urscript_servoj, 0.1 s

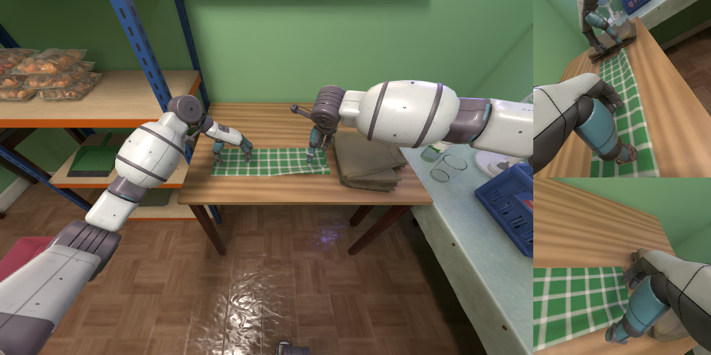R joints 110 45 -97 104 54 -83 99, 757 -193 864, -13 10 -99, 81 -56 -16, 94, tips 21 1 154, 30 115 155, 6 115 155. L joints 65 30 -30 92 71 -85 -44, 741 133 838, 1 0 -100, -22 98 0, 84, tips 21 -6 153, 30 -110 155, 6 -110 154. Torso joints 437. Base. Head 0 52. Camera 210 0 1386, 62 0 -78, 0 -100 0
servoj([1.9169, 0.7820, -1.6919, 1.8072, 0.9468, -1.4415, 1.7321]) # right
rq_move(54) # right
set_thumb([0.021, 0.001, 0.154]) # right
set_index([0.030, 0.115, 0.155]) # right
set_middle([0.006, 0.115, 0.155]) # right
servoj([1.1386, 0.5229, -0.5289, 1.6140, 1.2311, -1.4815, -0.7740]) # left
rq_move(76) # left
set_thumb([0.021, -0.006, 0.153]) # left
set_index([0.030, -0.110, 0.155]) # left
set_middle([0.006, -0.110, 0.154]) # left
set_torso([0.437])
set_base([0.000, 0.000, 0.0000])
set_head([0.0011, 0.8989])

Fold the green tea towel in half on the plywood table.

servoj([1.9210, 0.7917, -1.6906, 1.8265, 0.9463, -1.4483, 1.7388]) # right
servoj([1.1341, 0.5288, -0.5263, 1.6365, 1.2314, -1.4851, -0.7612]) # left
rq_move(75) # left
set_index([0.030, -0.109, 0.155]) # left
set_middle([0.006, -0.109, 0.155]) # left
set_base([0.038, 0.006, 0.0020])
